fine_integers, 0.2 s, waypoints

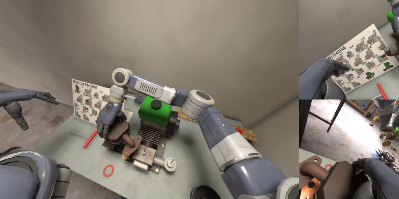R 325 183 243, 0 -1 -100, -84 54 0, 96, tips 15 -10 123, 21 110 121, 4 109 124, -12 109 121, -28 106 101. L 298 436 362, 0 -1 -100, -98 17 0, 96, tips 15 12 123, 21 -106 124, 4 -106 125, -13 -107 122, -28 -104 102. Base. Head 5 47. Camera 113 9 675, 68 5 -73, 8 -100 0
32475,18280,24335,14967,-27539,94,9600,1505,-954,12319,2087,10987,12111,429,10919,12362,-1233,10895,12109,-2792,10583,10093,29759,43602,36185,20162,-24015,28,9600,1505,1200,12308,2111,-10567,12423,401,-10621,12530,-1254,-10690,12154,-2815,-10437,10222,0,0,0,805,8207

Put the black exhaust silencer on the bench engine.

30968,22399,21233,18589,-25303,116,9000,1276,3753,12116,2068,7592,12609,506,9113,12446,-1123,9007,12503,-2742,10440,10204,29772,43480,36199,20164,-24021,30,9600,1501,1197,12309,2112,-10565,12424,401,-10619,12530,-1257,-10691,12154,-2817,-10436,10223,-54,39,0,804,8209
